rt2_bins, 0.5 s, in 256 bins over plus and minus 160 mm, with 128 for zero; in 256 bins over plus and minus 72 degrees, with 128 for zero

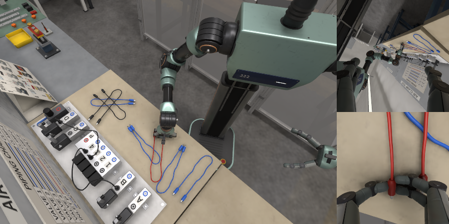R 273 -362 818, -6 -8 -99, 12 -99 8, 10, tips 0 -16 127, 12 11 130, -12 11 130. L 302 188 1063, -23 -91 -35, 93 -10 -36, 126, tips 0 75 145, 12 -74 147, -12 -74 147. Base. Camera 670 -267 1780, -50 -10 -86, -23 97 2

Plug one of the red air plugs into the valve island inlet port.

0 128 128 128 128 128 128 255 128 136 123 128 121 124 128 121 124 128 128 128 128 128 128 0 128 128 128 128 128 128 128 128 128 128 128 128
